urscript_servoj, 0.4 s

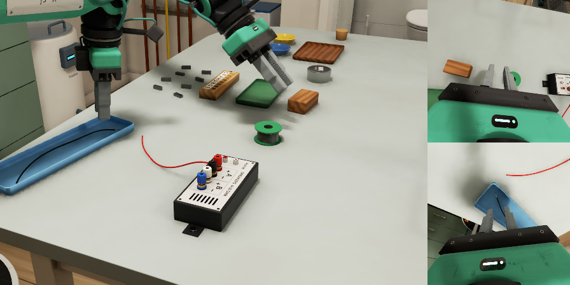R joints 92 5 -97 76 97 -88 -146, 603 64 53, -8 -5 -100, 59 -81 0, 26. L joints 91 24 -101 58 -106 41 -147, 909 184 92, 69 -14 -71, -20 -98 0, 22. Torso joints 552. Camera 1031 -695 421, -25 85 -46, 96 28 0
servoj([1.6073, 0.0886, -1.6992, 1.3181, 1.6889, -1.5303, -2.5478]) # right
rq_move(194) # right
servoj([1.5954, 0.4219, -1.7708, 1.0080, -1.8460, 0.7170, -2.5656]) # left
rq_move(204) # left
set_torso([0.552])

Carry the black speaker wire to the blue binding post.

servoj([1.6063, 0.0906, -1.6992, 1.3150, 1.6883, -1.5306, -2.5512]) # right
servoj([1.5948, 0.4209, -1.7703, 1.0065, -1.8448, 0.7176, -2.5673]) # left
